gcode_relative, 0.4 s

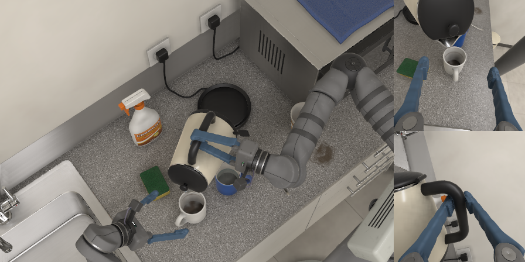R 547 115 325, 91 41 1, 5 -14 99, 15. L 487 288 181, -7 -78 -62, -100 9 0, 124. Camera 50 479 1603, 36 -27 -89, -68 -74 -5

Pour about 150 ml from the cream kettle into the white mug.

T1 G91 G1 X-5.4 Y9.3 Z-6.8 A-5.0 B0.2 C2.4 S0.0
